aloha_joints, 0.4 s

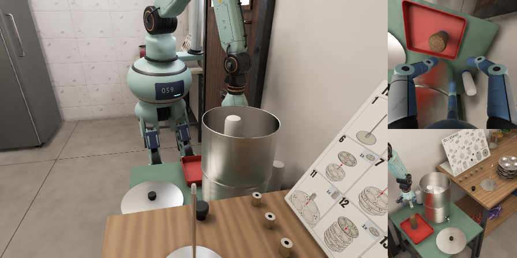R joints -14 46 107 -5 19 -42, 442 115 769, 1 0 -100, 50 87 1, 63, tips 0 -39 146, 34 20 147, -35 20 147. Torso joints 291. Base. Camera 1091 -356 1179, -80 38 -46, 43 90 0
[-0.237, 0.811, 1.870, -0.080, 0.339, -0.736, 0.45, 0.000, -0.039, 0.146, 0.034, 0.020, 0.147, -0.035, 0.020, 0.147, 0.291, 0.000, 0.000, 0.000]

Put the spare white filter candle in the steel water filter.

[-0.322, 0.938, 1.505, -0.064, 0.578, -0.673, 0.45, 0.000, -0.039, 0.146, 0.034, 0.020, 0.147, -0.034, 0.020, 0.147, 0.291, 0.000, 0.000, 0.000]
